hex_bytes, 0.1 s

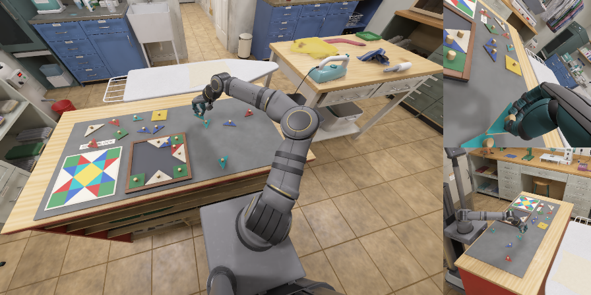R -104 497 559, -2 100 2, -88 -3 47, 8, tips 13 29 104, 18 51 106, 4 48 105. Base. Head -14 54. Camera 573, 0 81 58, 100 0 0

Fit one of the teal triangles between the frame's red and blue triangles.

91A8368048037FD7DCEE0800800800800800800800800800800800800800800
